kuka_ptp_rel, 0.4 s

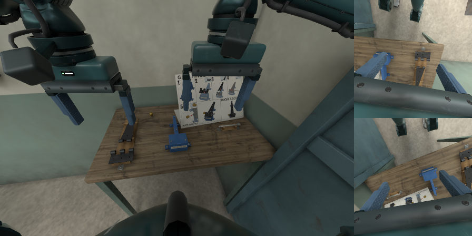R joints 119 30 -81 106 -58 104 -97, 344 -80 342, 0 0 -100, 0 100 0, 110. L joints 131 47 -94 120 -52 98 -105, 314 161 324, 0 0 -100, 0 100 0, 110. Torso joints 402. Base. Camera 115 0 490, 77 0 -64, 0 -100 0

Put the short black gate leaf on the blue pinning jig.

R: PTP_REL {A1 -0.05, A2 0.03, A3 -0.02, A4 -0.05, A5 -0.04, A6 0.01, A7 -0.08}
L: PTP_REL {A1 -0.05, A2 -0.06, A3 -0.03, A4 -0.08, A5 -0.04, A6 0.00, A7 -0.03}
SET_base({forward 37.0, left 58.3, turn_left -5.82})
